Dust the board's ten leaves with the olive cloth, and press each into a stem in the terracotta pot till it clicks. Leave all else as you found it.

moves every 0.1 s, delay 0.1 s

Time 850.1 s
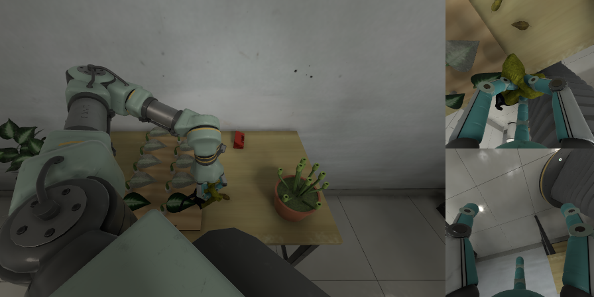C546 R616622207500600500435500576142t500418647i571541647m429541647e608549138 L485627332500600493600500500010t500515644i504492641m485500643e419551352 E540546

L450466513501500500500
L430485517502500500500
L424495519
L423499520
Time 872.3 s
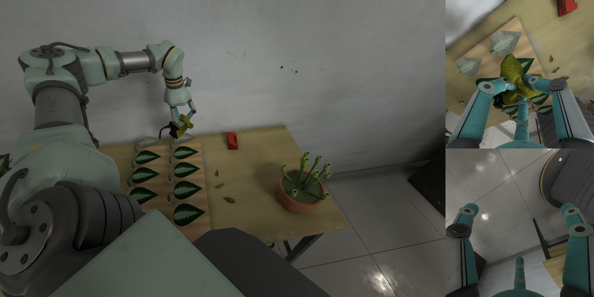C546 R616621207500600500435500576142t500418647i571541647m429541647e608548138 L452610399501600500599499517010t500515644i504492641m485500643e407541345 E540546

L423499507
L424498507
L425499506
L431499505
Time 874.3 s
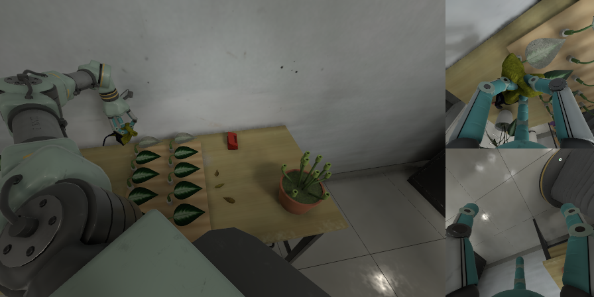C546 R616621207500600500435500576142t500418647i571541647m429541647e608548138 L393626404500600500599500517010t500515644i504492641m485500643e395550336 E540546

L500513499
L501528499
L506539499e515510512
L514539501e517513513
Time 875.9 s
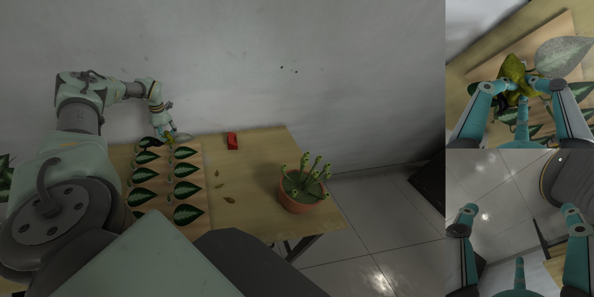C546 R616621207500600500435500576142t500418647i571541647m429541647e608548138 L431643411500600500599500517010t500515644i504492641m485500643e413554349 E540546

L541504506
L542504506
L542502506
L543503506
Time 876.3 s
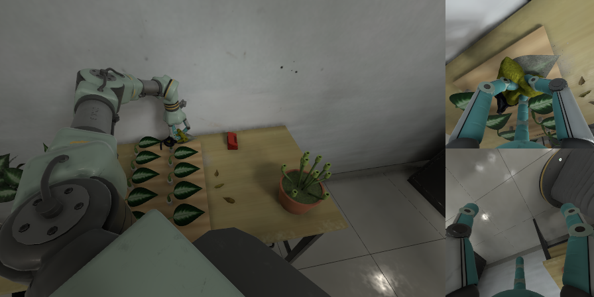C546 R616621207500600500435500576142t500418647i571541647m429541647e608548138 L446643414500600500599500517010t500515644i504492641m485500643e423555354 E540546

L543504506
L543502506
L539490505
L536477505
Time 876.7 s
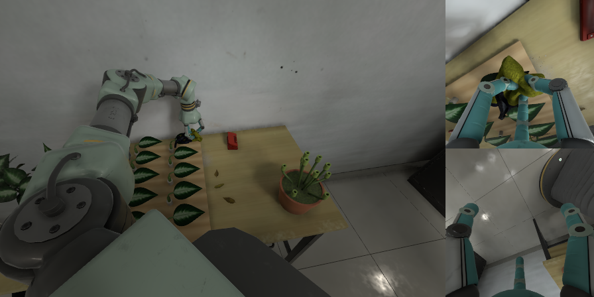C546 R616621207500600500435500576142t500418647i571541647m429541647e608548138 L464645416500600500599500517010t500515644i504492641m485500643e437557358 E540546

L531461504e521479506
L528451503500500500500
L521441502
L515437501
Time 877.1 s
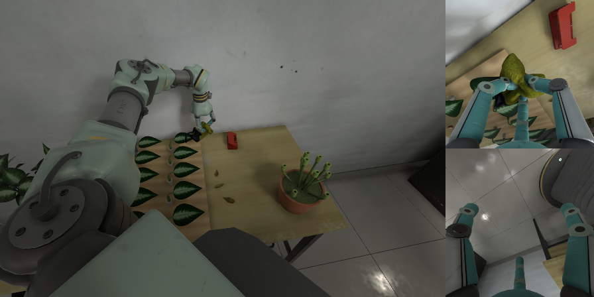C546 R616620207500600500435500576142t500418647i571541647m429541647e608548137 L475630418500600500599500517010t500515644i504492641m485500643e443547359 E540546

L507443500
L502455500
L499473499
hold
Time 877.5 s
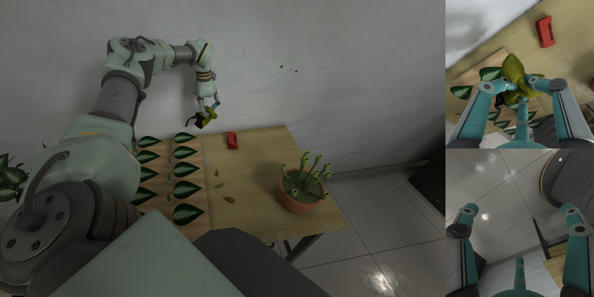C546 R616620207500600500435500576142t500418647i571541647m429541647e608548138 L478611419500600500599500517010t500515644i504492641m485500643e443538359 E540546

L499497499
hold
hold
hold
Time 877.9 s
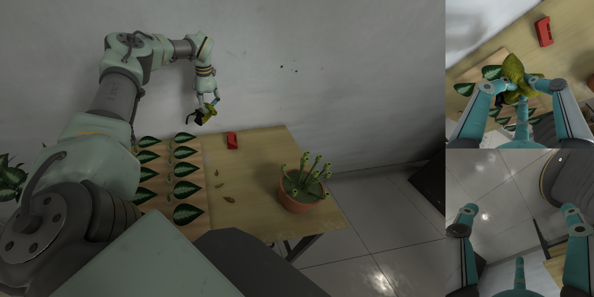C546 R616620207500600500435500576142t500418647i571541647m429541647e608548137 L478610419500600500599500517010t500515644i504492641m485500643e443538359 E540546

hold
hold
hold
hold
L507502494500488500500
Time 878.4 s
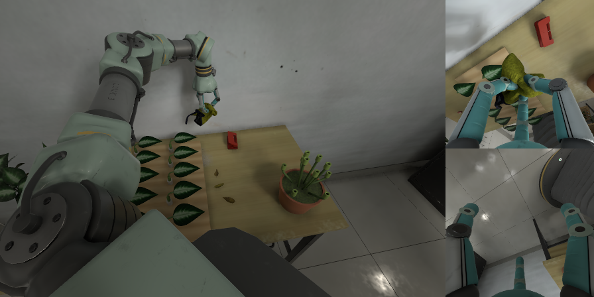C546 R616620207500600500435500576142t500418647i571541647m429541647e608548137 L478610419500600500599500517010t500515644i504492641m485500643e443538359 E540546

L516506488500475500500
L529512479500462500500
L539516473500455500500e508511502
L548521467500451500500
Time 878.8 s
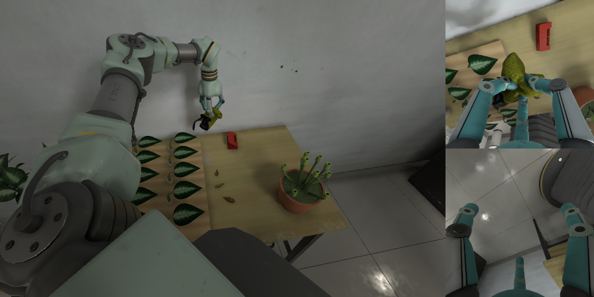C546 R616620207500600500435500576142t500418647i571541647m429541647e608548137 L487614413500600500584500554009t500515644i505493642m486499643e444539359 E540546

L552525464500450500500
L551526464500452500500
L548525467500454499500
L541522471501457499500
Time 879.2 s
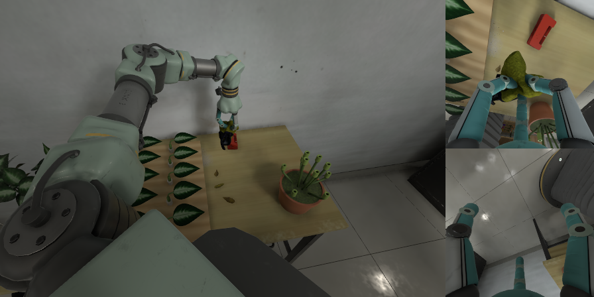C546 R616621207500600500435500576142t500418647i571541647m429541647e608548138 L504623402500600500545500589009t500515644i507493642m487498643e449544360 E540546

L535520475500459499500
L526518481500466500500
L519517486500473500500
L510522492500483500500
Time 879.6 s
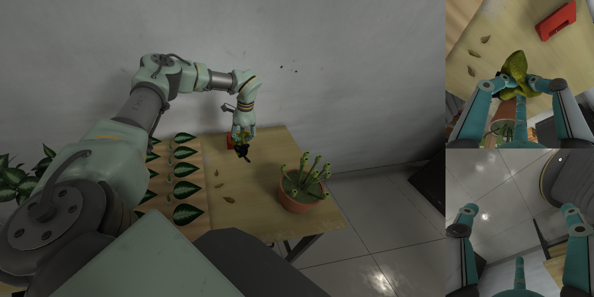C546 R616621207500600500435500576142t500418647i571541647m429541647e607548138 L516631394500600500500500600009t500515644i508494642m488497643e457549361 E540546

L504531496i467520467
L500539499
L499543500
L499540500
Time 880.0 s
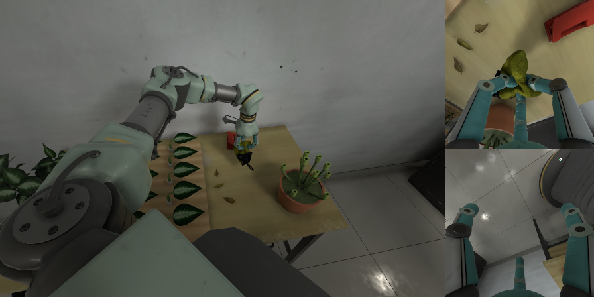C546 R616621207500600500435500576142t500418647i571541647m429541647e607548138 L518645392500600500489500599009t500515645i509495642m488496643e462558360 E540546

L498534499
L499527499
L499524499
L499523500
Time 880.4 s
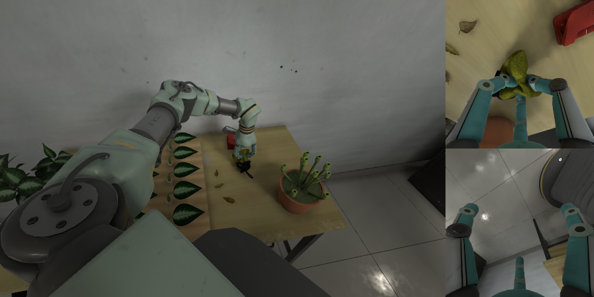C546 R615621207500600500435500576142t500418647i571541647m429541647e607548137 L518656392500600500489500599009t500515645i509495642m488496643e464564359 E540546

L499522500
L499515500
L499507499
hold
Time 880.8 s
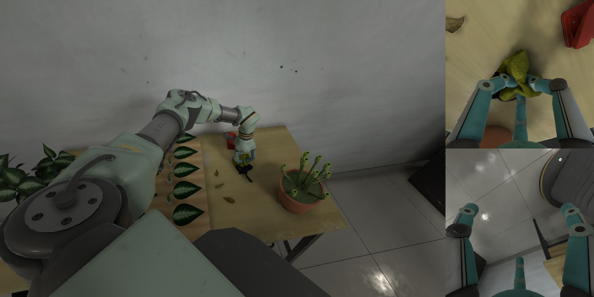C546 R615621207500600500435500576142t500418647i571541647m429541647e607548137 L518663393500600500489500599009t500515644i509495642m488496643e467570358 E540546

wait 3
L499499500
hold
Lt500470479i469519470m535517468
Lt500484489i483510486m521509485
Lt500507499i508496501m496494500
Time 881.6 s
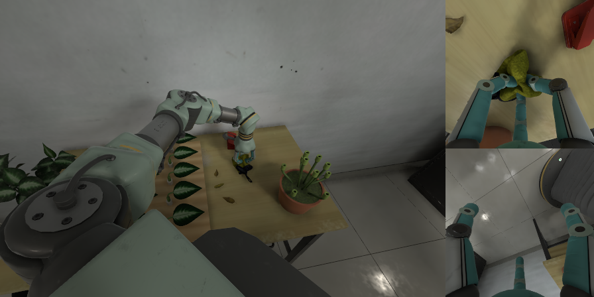C546 R616621207500600500435500576142t500418647i571541647m429541647e607548138 L518663392500600500489500599009t500515645i509494642m488496643e467570358 E540546

Lt500519502i521488505m482486504
Lt500521503i523487505m480485504
Lt500517502i520489503m482488503
Lt500505501i507496501m493496501
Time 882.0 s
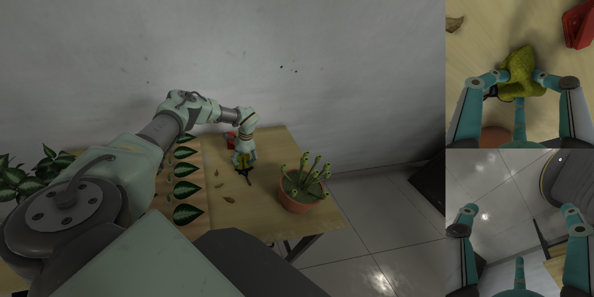C546 R616621207500600500435500576142t500418647i571541647m429541647e607548138 L518663392500600500489500599054t500536647i530482647m470483647e467570358 E540546

Lt500499500i501500500m499499500
L499494499t500499500i499501500
L499484499t500492498i490506497m510506497
L499472500t500492498i489506497m511507497
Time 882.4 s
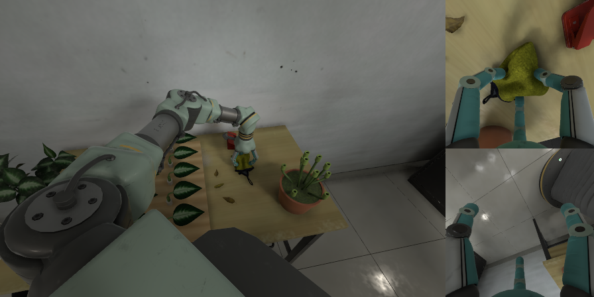C546 R615621207500600500435500576142t500418647i571541647m429541647e607548138 L518662392500600500489500599056t500536647i531482647m469482647e466570358 E540546

L499463500t500496499i495503499m505503499
L499460499t500505500i505497501m495497501
L499463499t500508501i510494502m490494502
L499471499
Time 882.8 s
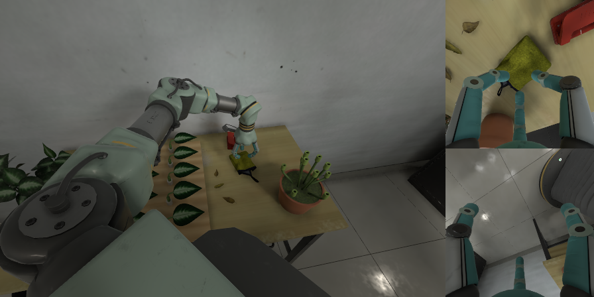C546 R615621207500600500435500576142t500418647i571541647m429541647e607548138 L518650392500600500489500599046t500533646i527485645m474485645e463563359 E540546

L499483500
hold
hold
hold
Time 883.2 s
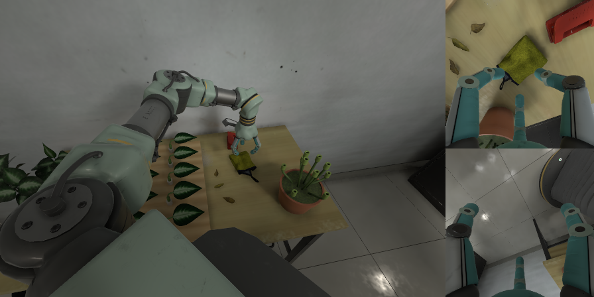C546 R616621207500600500435500576142t500418647i571541647m429541647e607548138 L518644393500600500489500599059t500537646i533481646m468481646e461558360 E540546

hold
hold
L498499499
hold
hold
L499499499
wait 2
L484494501500502500500t500499500i497502500m502501500
L468490502500505500500t500491498i488507497m512507497
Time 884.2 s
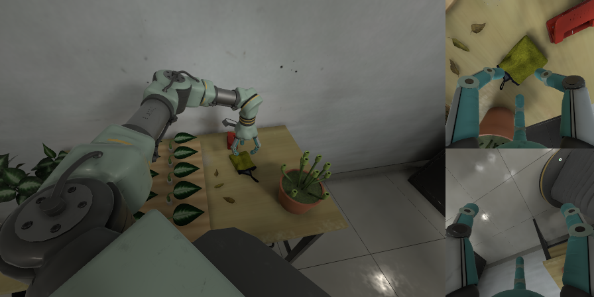C546 R616621207500600500435500576142t500418647i571541647m429541647e607548138 L518644392500600500489500599059t500537646i533481646m468481646e461558360 E540546

L446487505500508501500t500497500i496503499m504503499
L432488506500509501500t500485496i482510494m518510494e447485497
L423489507500509501500t500501502i503498502m497498502
L421490507499508501500t500494499i493504498m507504498
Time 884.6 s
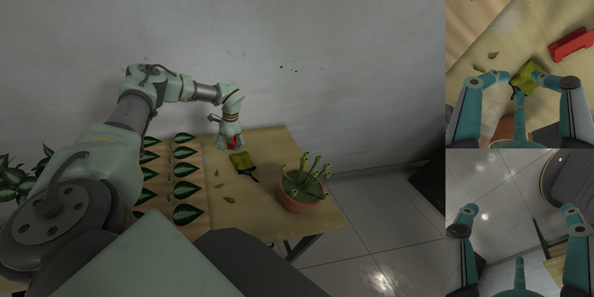C546 R616621207500600500435500576142t500418647i571541647m429541647e608548137 L495640395499600500500500600032t500526644i520488643m480489643e441553359 E540546

L421492507499508501500t500505502i507496503m493496503
L421492507499507501500t500502501i502499502m497499502
L421494506500507501500t500502501i504498502m495497502
L420494507500507501500t500499501i501500501m500500501
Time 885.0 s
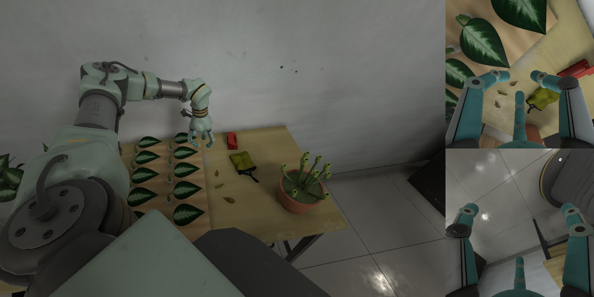C546 R616621207500600500435500576142t500418647i571541647m429541647e608548138 L470638397498600499508501600042t500530646i524486646m475486646e425551355 E540546

L420495507500507501500t500494499i493504498m507504498
L421496507500507502500t500497500i498501500m502501500
L421497507500507502500t500493498i491505497m508505497
L422497507500507501500t500487495i484509493m516509493
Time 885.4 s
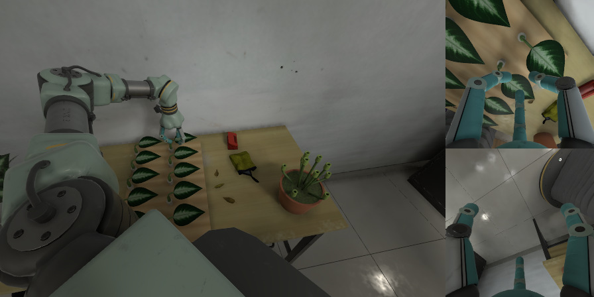C546 R616621207500600500435500576142t500418647i571541647m429541647e608548138 L441637400497600500517501598034t500526646i521488646m478488646e408551346 E540546

L422499506499507501500t500497499i496502499m504502499
L424500506499508501500t500493498i491505497m509505497
L430502506500508502500t500506504i509495505m492495505
L439504505500508502500t500503503i507496504m494496504
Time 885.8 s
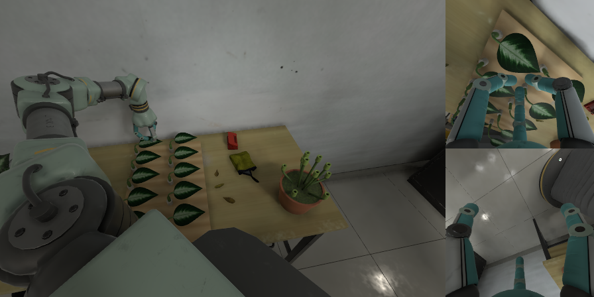C546 R616621207500600500435500576142t500418647i571541647m429541647e608548138 L413637402496600499526502596013t500517643i511493642m488493642e399552340 E540546

L450506504500507501500
L460507503500506501500
L473507502500504501500
L483507501m499500500
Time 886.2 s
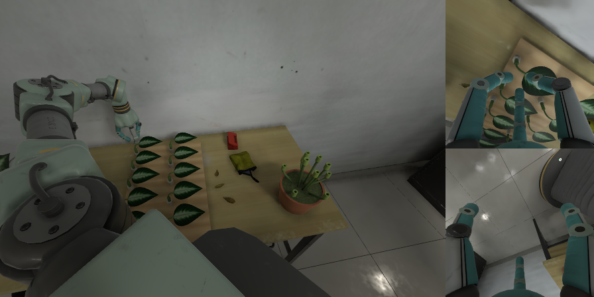C546 R616621207500600500435500576142t500418647i571541647m429541647e608548138 L395640404495600499534503594027t500522647i519489647m482489647e399553339 E540546

L491505500
L496504499
hold
hold
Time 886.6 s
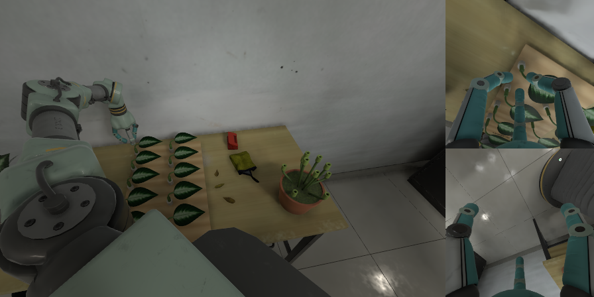C546 R616621207500600500435500576142t500418647i571541647m429541647e608548138 L391642404494600499535503594028t500522647i519489647m481489647e400555340 E540546

hold
L500498499
hold
L500505499
L499516499
L499526499500499500500
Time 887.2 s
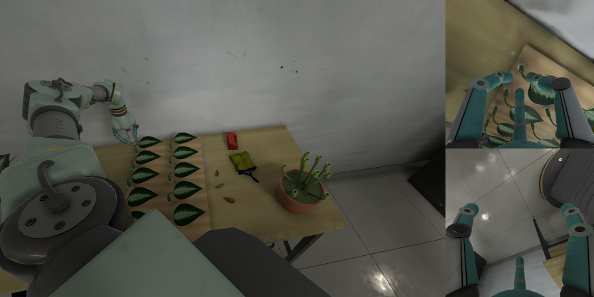C546 R616621207500600500435500576142t500418647i571541647m429541647e608548138 L391644404494600499535503594028t500522647i519489647m481489647e401555341 E540546

L499529499e518515511
L500527499t500495500i496503500m504502500
L501523499
L501517499t500495500i495503500m504502500
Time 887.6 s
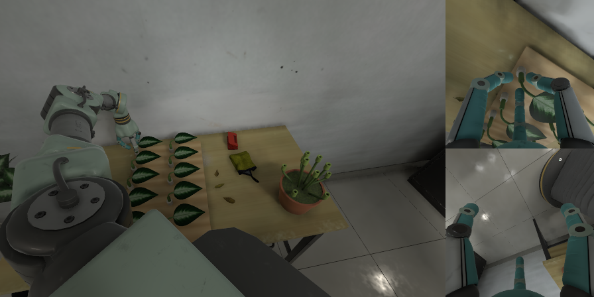C546 R616621207500600500435500576142t500418647i571541647m429541647e608548138 L391655404494600498534504594022t500518647i517491647m483490647e407562345 E540546

L501509499t500495500i495502500m504503500
Lt500495500i495502500m504503500
Lt500495500i495503500m504503500
Lt500495500i495503500m505502500
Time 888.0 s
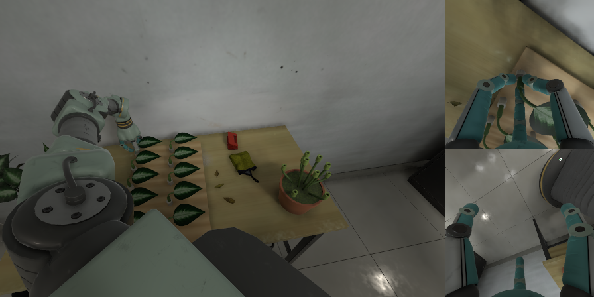C546 R616621207500600500435500576142t500418647i571541647m429541647e608548138 L391658404494600499534503594011t500513647i511493647m487493647e409564345 E540546

Lt500500499i495503500m501500500
Lt500498499i498501499m502501499
Lt500492496i492505494m509506494
Lt500486494i486508490m516510490
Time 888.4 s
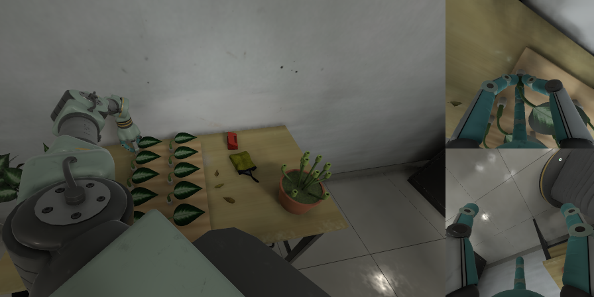C546 R616621207500600500435500576142t500418647i571541647m429541647e608548138 L391658404494600499534503594009t500512647i510495647m487493647e409564345 E540546

Lt500488494m515509491
Li487507492
hold
hold
